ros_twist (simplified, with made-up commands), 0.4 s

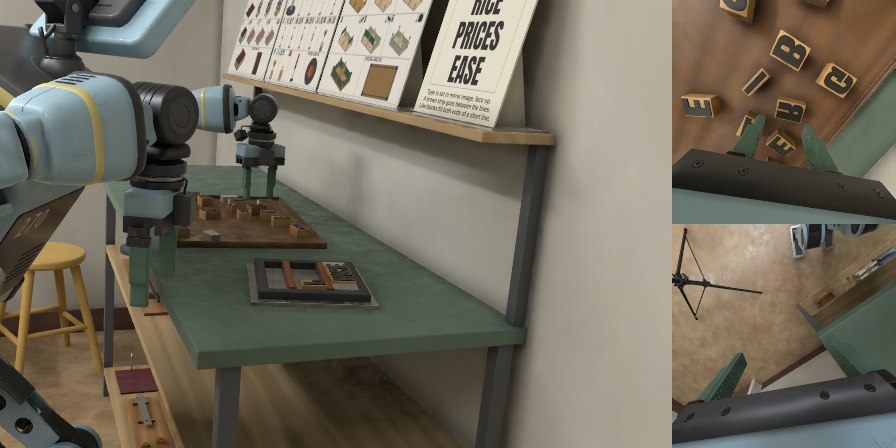R 380 -305 117, 0 0 -100, 0 100 0, 110. L 374 636 61, 0 0 -100, 83 56 0, 52. Base. Camera 625 -1198 410, -3 98 -22, 100 5 8

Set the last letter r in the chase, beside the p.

right_twist: {linear: {x: 0.000, y: 0.000, z: 0.000}, angular: {x: 0.00, y: 0.00, z: 0.00}}
right_gripper: {position: 0.110}
left_twist: {linear: {x: -0.010, y: 0.030, z: -0.016}, angular: {x: 0.00, y: -0.02, z: 0.03}}
left_gripper: {position: 0.052}
cmd_vel: {linear: {x: 0.000, y: 0.000}, angular: {z: 0.000}}
